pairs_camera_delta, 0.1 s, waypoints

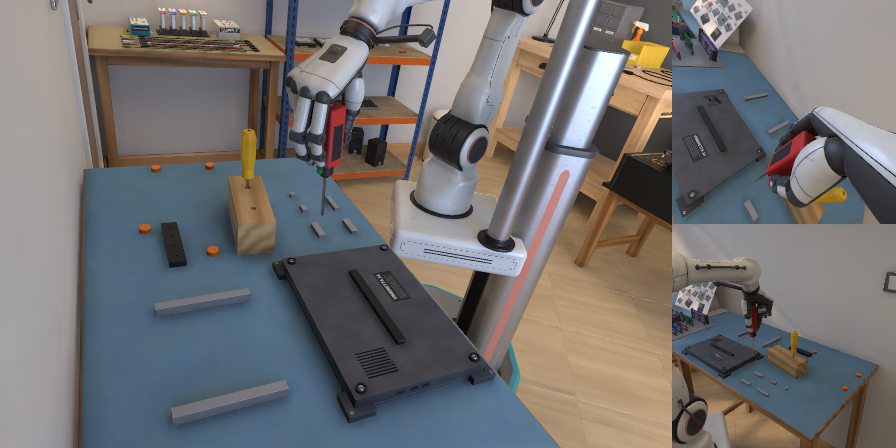R -17 -126 842, -10 85 51, -64 34 -69, 35, tips 21 37 176, 33 93 178, 10 93 178, -15 61 79, -31 59 72. Base. Camera 1345, 13 -84 -52

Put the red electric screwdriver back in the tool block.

position x=-54 y=-19 z=-6 rotation rx=-2.0 ry=+14.2 rz=+9.7 grip=-16 thumb thumb_x=+4 thumb_y=+44 thumb_z=-17 index index_x=-2 index_y=-21 index_z=-7 middle middle_x=-2 middle_y=-22 middle_z=-10 ring ring_x=+0 ring_y=+0 ring_z=+0 little little_x=+1 little_y=+0 little_z=+0 | base forward=+0 left=+0 turn_left=+0.0
